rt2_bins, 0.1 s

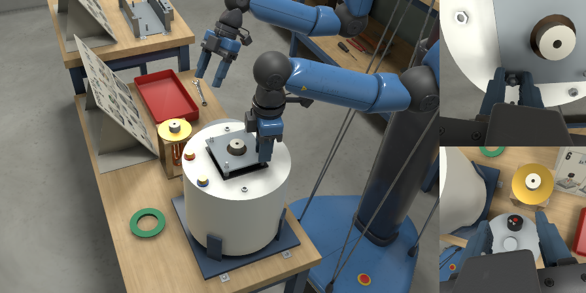R 464 -322 1013, 51 15 -85, 28 -96 0, 56. L 500 -11 1006, -1 0 -100, -41 -91 0, 21. Base. Camera 955 526 1691, -38 -61 -69, -85 52 1

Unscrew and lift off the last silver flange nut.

0 128 128 128 128 128 128 104 128 128 128 128 128 84 199 128 128 128
